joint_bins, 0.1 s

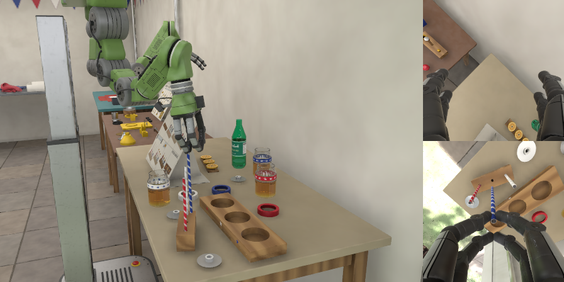R joints 74 4 56 61 128 145 -1, 243 -665 276, 13 -12 -98, 61 79 -1, 3, tips 18 -9 147, 18 10 147, -18 6 146, -18 -6 146. L joints 24 -8 73 74 133 137 -119, 550 380 416, 51 13 -85, 63 -73 26, 126, tips 18 74 147, 18 -74 147, -18 -74 147, -18 74 147. Torso joints 838. Base. Camera -25 -1591 543, 32 91 -25, 94 -33 -1

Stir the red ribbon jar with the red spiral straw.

129 129 125 128 130 126 130 0 128 128 128 128 128 128 128 128 128 128 128 128 128 128 128 128 128 128 128 255 128 128 128 128 128 128 128 128 128 128 128 128 128 128 128 128
